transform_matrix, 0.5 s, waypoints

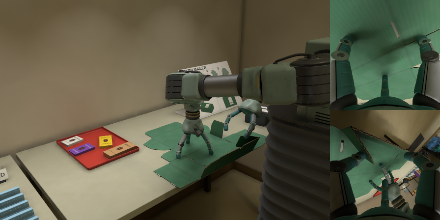R 399 -46 879, 2 59 -81, 2 81 59, 97, tips 0 -57 146, 49 28 146, -48 28 147. L 546 79 795, 0 0 -100, 2 100 0, 142, tips 0 83 147, 71 -41 147, -71 -41 147. Base. Camera -221 874 1367, 72 -61 -33, -65 -76 -3
right matrix: -1.000 0.023 0.017 0.399 0.029 0.810 0.586 -0.046 0.000 0.586 -0.810 0.879; gripper: 0.097; thumb: 0.000 -0.057 0.146; index: 0.049 0.028 0.146; middle: -0.048 0.028 0.147
left matrix: -1.000 0.018 0.001 0.546 0.018 1.000 -0.003 0.079 -0.001 -0.003 -1.000 0.795; gripper: 0.142; thumb: 0.000 0.083 0.147; index: 0.071 -0.041 0.147; middle: -0.071 -0.041 0.147
base: 0.000 0.000 0.000

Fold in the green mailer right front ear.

right matrix: -1.000 0.025 0.017 0.366 0.030 0.808 0.588 -0.020 0.001 0.589 -0.808 0.870; gripper: 0.095; thumb: 0.000 -0.054 0.147; middle: -0.049 0.028 0.147
left matrix: -1.000 0.026 0.003 0.544 0.026 1.000 0.002 0.080 -0.003 0.002 -1.000 0.782; gripper: 0.133; thumb: 0.000 0.078 0.148; index: 0.061 -0.036 0.150; middle: -0.066 -0.042 0.148
